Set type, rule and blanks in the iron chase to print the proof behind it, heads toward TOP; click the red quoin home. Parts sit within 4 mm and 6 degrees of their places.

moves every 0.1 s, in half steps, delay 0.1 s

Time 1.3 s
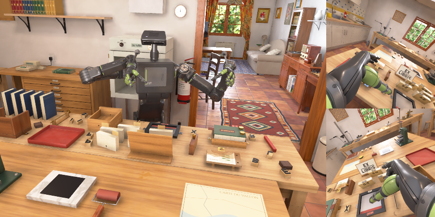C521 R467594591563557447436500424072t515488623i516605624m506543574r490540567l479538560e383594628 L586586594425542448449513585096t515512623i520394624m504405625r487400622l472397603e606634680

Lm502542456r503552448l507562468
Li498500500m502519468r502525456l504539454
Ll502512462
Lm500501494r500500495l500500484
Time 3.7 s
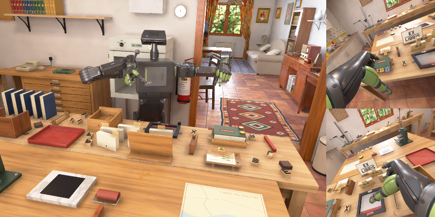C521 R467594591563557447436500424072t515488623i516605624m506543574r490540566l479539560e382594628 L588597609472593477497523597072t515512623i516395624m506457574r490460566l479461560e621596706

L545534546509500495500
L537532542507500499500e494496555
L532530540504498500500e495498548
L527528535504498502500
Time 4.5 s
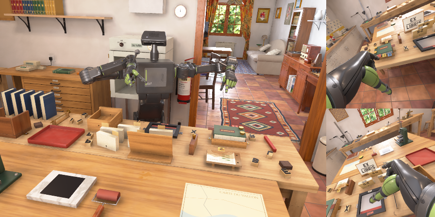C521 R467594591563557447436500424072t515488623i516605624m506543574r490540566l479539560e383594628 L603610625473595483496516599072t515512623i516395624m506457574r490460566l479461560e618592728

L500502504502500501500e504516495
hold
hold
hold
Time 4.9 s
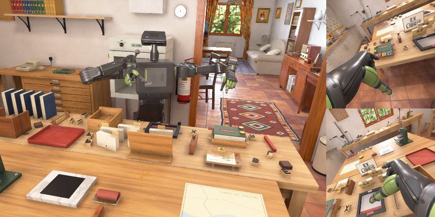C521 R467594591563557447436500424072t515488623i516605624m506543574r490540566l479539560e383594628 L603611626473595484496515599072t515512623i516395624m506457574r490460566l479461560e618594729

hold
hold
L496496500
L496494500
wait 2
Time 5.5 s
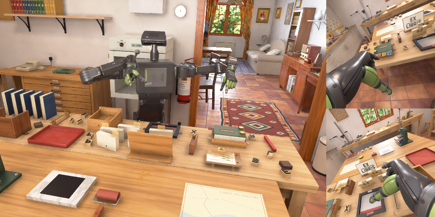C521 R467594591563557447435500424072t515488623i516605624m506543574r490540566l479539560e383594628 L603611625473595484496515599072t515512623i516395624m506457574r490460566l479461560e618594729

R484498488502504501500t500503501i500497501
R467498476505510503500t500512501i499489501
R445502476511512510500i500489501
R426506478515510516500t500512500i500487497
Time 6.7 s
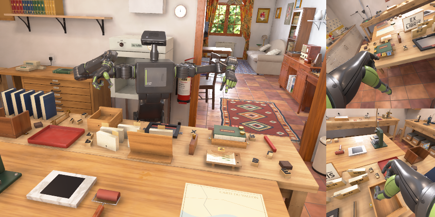C521 R417601578531586459420500440030t515515612i516577610m507543574r490540565l479539559e364594650 L603610626473595484496515599072t515512623i516395624m506457574r490460566l479461560e618593729

R380510491516510512500t501509496i501493495m500500498r500500498l500500499
R378512495515510511500t500493498i499508499m500500502r500500502l500500501
R380514500513508511500l500500501
R381514503513508511500
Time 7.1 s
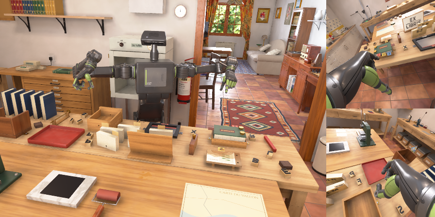C521 R389604576521593469416501447020t516523607i517571606m506543573r490540565l479539558e360595659 L603610626473595484496515599072t515512623i516395624m506457574r490460566l479461560e618593729

R379514507514508509500t500497500
R379516511512508508500
R382516515511506510500
R383518517510506511500
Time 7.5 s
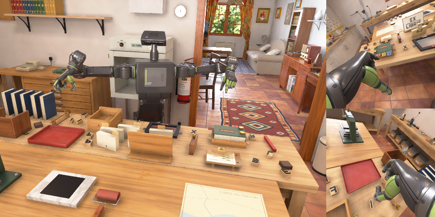C521 R362608578513597478413501451030t516516607i516578607m506543575r490540566l478539560e357595667 L603610626473595484496515599072t515512623i516395624m506457574r490460566l479461560e618593729

R383518522508506511500
R387516523507506508500
R403514522507506508500
R420512519505504507500
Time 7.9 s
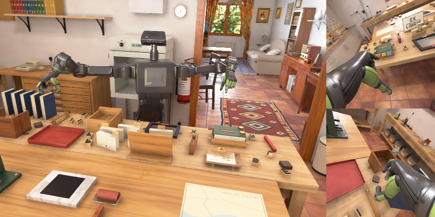C521 R336612583506599485411499455030t516516607i516578607m506544575r490540566l478539560e356595672 L603610626473595484496516599072t515512623i516395624m506457574r490460566l479461560e618593729

R440510514504504506500
R460506510502504505500
R481502507
hold
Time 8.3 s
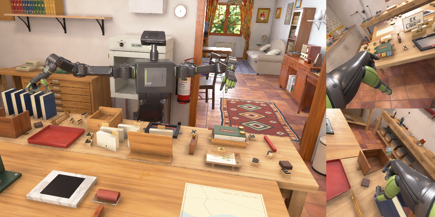C521 R321615586501599489410497457030t516516607i516578607m506544575r490540566l478539560e356595674 L603610626473595484496515599072t515512623i516395624m506457574r490460566l479461560e618593729

hold
hold
hold
hold
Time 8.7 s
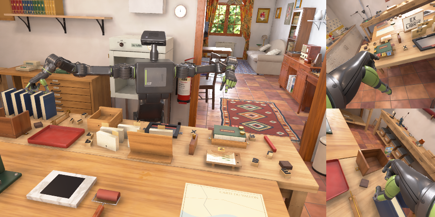C521 R321615587501599489410496457030t516516607i516578607m506544575r490540566l478539560e356595674 L603610626473595484496515599072t515512623i516395624m506457574r490460566l479461560e618593729

R501496498
R503494499
R503496499
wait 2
R497512492
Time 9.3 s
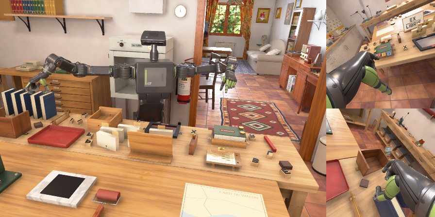C521 R321614587501599489410496458030t516516607i516578607m506544575r490540566l478539560e356595674 L603610626473595484496515599072t515512623i516395624m506457574r490460566l479461560e618593729

R492530485
R488554479
R487570476
R493578483
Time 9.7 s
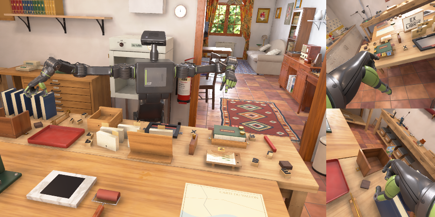C521 R319621584501599489410496457030t516516607i516578607m506544575r490540566l478539560e356595673 L603610626473595484496515599072t515512623i516395624m506457574r490460566l479461560e618593729

R497578492
R498560499
R500540500
R502518501
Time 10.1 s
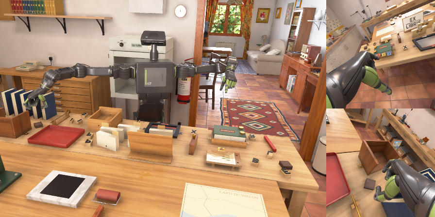C521 R318638582501599489410496457030t516516607i516578607m506544575r490540566l478539560e356596673 L603610626473595484496515599072t515512623i516395624m506457574r490460566l479461560e618593729

R502504501
hold
hold
R500510500
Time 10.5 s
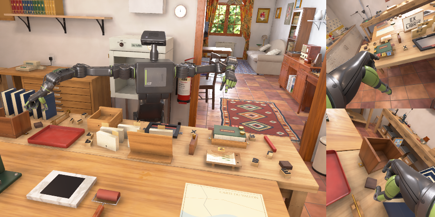C521 R318641582501599489410496457030t516516607i516578607m506544575r490540566l478539560e356596674 L603610626473595484496515599072t515512623i516395624m506457574r490460566l479461560e618593729

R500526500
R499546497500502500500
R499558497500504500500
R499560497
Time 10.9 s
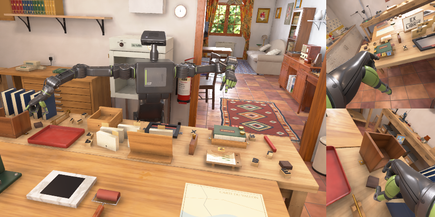C521 R317649581501599489409496458030t516516607i516578607m506544575r490540566l478539560e356596673 L603610626473595484496515599072t515512623i516395624m506457574r490460566l479461560e618593729

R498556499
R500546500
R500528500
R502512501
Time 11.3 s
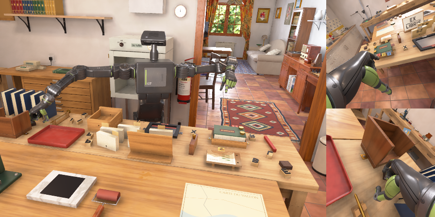C521 R317660581501599489409496459030t516516607i516578607m506544575r490540566l478539560e356598671 L603610626473595484496515599072t515512623i516395624m506457574r490460566l479461560e618593729

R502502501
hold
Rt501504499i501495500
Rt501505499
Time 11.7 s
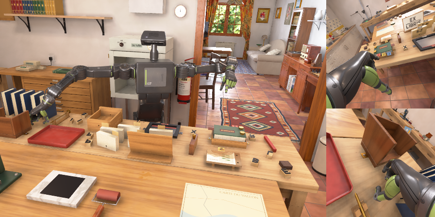C521 R317661581501599489409496458030t516516607i516578607m506544575r490540566l478539560e356598671 L603610626473595484496515599072t515512623i516395624m506457574r490460566l479461560e618593729

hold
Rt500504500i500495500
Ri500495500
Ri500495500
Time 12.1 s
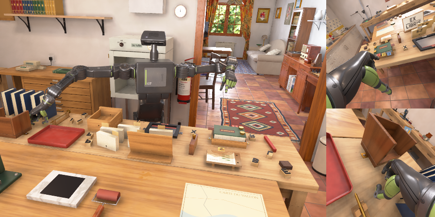C521 R317661581501599489409496459021t516521606i517572607m506544575r490540566l478539560e356598671 L603610626473595484496515599072t515512623i516395624m506457574r490460566l479461560e618593729

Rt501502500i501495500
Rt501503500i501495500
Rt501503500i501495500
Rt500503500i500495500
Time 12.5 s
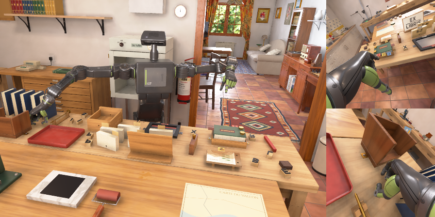C521 R317661581501599489409496459015t517524606i518566607m506543575r490540566l478539560e356598671 L603610626473595484496515599072t515512623i516395624m506457574r490460566l479461560e618593729

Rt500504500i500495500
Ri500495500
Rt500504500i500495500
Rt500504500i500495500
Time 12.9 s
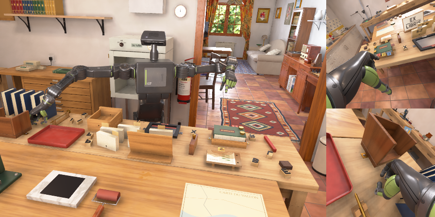C521 R317661581501599489409496459008t517529606i518560608m506543575r490540566l478539560e356598671 L603610626473595484496515599072t515512623i516395624m506457574r490460566l479461560e618593729

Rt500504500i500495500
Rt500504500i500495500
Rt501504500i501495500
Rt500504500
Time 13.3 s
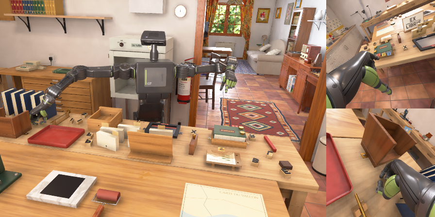C521 R317661581501599489409496459000t517533607i519554608m506543575r490540566l478539560e356598671 L603610626473595484496515599072t515512623i516395624m506457574r490460566l479461560e618593729

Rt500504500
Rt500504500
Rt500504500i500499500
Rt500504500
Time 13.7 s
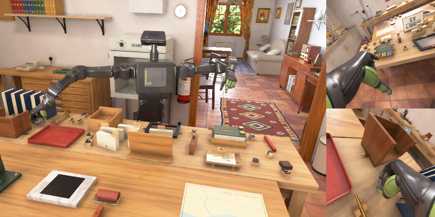C521 R317661581501599489409496459000t517538607i519552608m506543575r490540566l478539560e356598671 L603610626473595484496515599072t515512623i516395624m506457574r490460566l479461560e618593729

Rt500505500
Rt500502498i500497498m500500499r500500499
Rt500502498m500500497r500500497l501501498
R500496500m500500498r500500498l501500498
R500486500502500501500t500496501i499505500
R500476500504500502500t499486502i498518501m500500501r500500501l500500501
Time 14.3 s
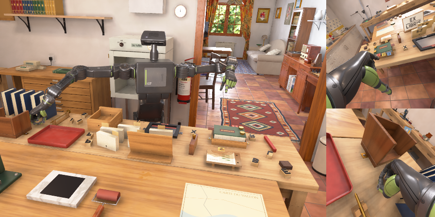C521 R317661581501599489409496459000t517540606i519551608m506544572r490540564l479539558e356598671 L603610626473595484496515599072t515512623i516395624m506457574r490460566l479461560e618593729

R499466502509500504500t498478501i497525500m500500502r500500502
R495462502515498510500t499480500i498522499
R489464504521496512500t499488500l500500501
R487472505523498511500t500495499
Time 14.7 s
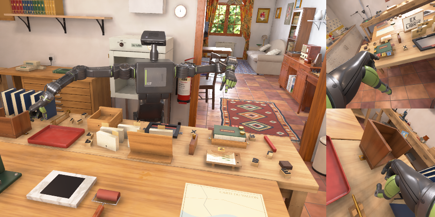C521 R316655582497600495409495458023t516520608i517574608m506543574r490540566l479539559e357598670 L603610626473595484496515599072t515512623i516395624m506457574r490460566l479461560e618593729

R481480507523498511500i499501500
R480484506523496511500
R479488508523496513500
R476490508524498514500
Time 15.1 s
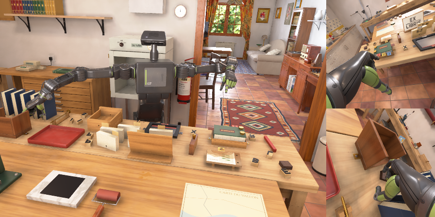C521 R312650584489598513411496455030t516516607i516579607m506543574r490540566l478539560e358600664 L603610626473595484496515599072t515512623i516395624m506457574r490460566l479461560e618593729

R471492510524498514500
R468494511521498512500
R464494516516498508500
R463492518509498504500
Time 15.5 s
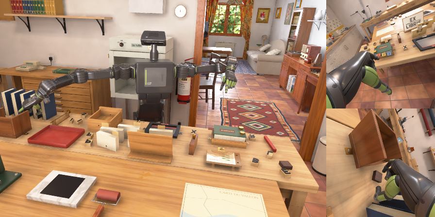C521 R305648586479593530412495452031t516516607i516579607m506543574r490540566l478539560e361602657 L603610626473595484496515599072t515512623i516395624m506457574r490460566l479461560e618593729

R469492514
R475494510501500503500
R488496506
hold
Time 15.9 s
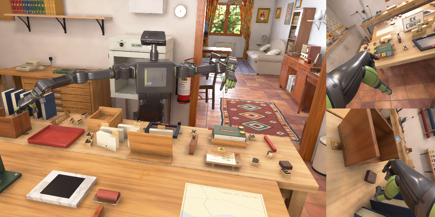C521 R298647590477591534413496452031t516516607i516579607m506543574r490540566l478539560e362602655 L603610626473595484496515599072t515512623i516395624m506457574r490460566l479461560e618593729

hold
R497508501
R494518499
R492530498
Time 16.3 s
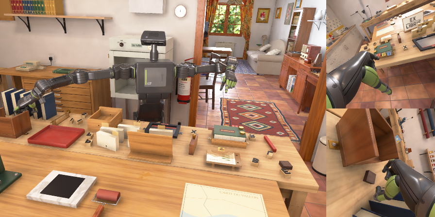C521 R297648590476591534413496452031t516516607i516579607m506543574r490540566l478539560e362602655 L603610626473595484496515599072t515512623i516395624m506457574r490460566l479461560e618593729

R490538497
R490540497
R495536497
R498528499
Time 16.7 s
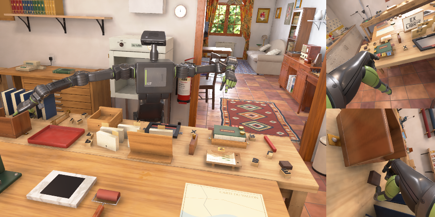C521 R295656589477591534413496452031t516516607i516579607m506543574r490540566l478539560e364605652 L603610626473595484496515599072t515512623i516395624m506457574r490460566l479461560e618593729

R499518502
R502508501
hold
hold
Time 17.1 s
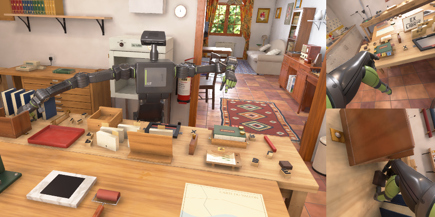C521 R294661589477591534413496451031t516516607i516579607m506543574r490540566l478539560e365607651 L603610626473595484496515599072t515512623i516395624m506457574r490460566l479461560e618593729

Rt501504499i501495500
Rt501505499
Ri501495500
Rt500502500i499500500
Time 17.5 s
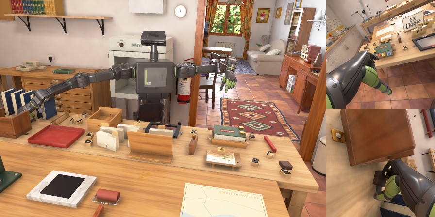C521 R294661589476591534413496451025t516519606i517575607m506543574r490540566l478539560e365607651 L603610626473595484496515599072t515512623i516395624m506457574r490460566l479461560e618593729

Ri500498500m500500499r500500499
Rt500504500i501495499m500500497r500500497l501500497
Rt500505499i501493498
Rm500500497r500500497
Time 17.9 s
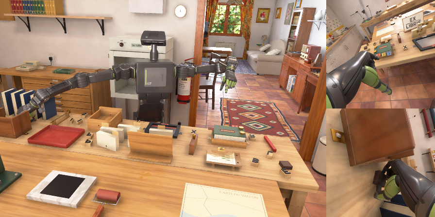C521 R294661589476591534413496451024t516519607i517574608m506544572r490540564l479539558e365607651 L603610626473595484496515599072t515512623i516395624m506457574r490460566l479461560e618593729

Rt501506498i501493498m500500497r500500497l501500497
Rm500500497r500500497
Rt500506499m500500497r500500497
R499494502m500500497r500500497l500500498
